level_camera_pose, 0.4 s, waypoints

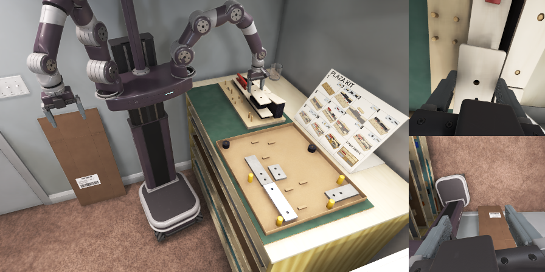R -526 567 748, 0 100 0, -88 0 -47, 94. L 286 779 1293, 2 100 0, 96 -2 27, 68. Base. Camera 919, -1 66 75, 100 2 0
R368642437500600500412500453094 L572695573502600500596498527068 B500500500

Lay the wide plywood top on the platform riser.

L572695574519598506594480527058 B499500500
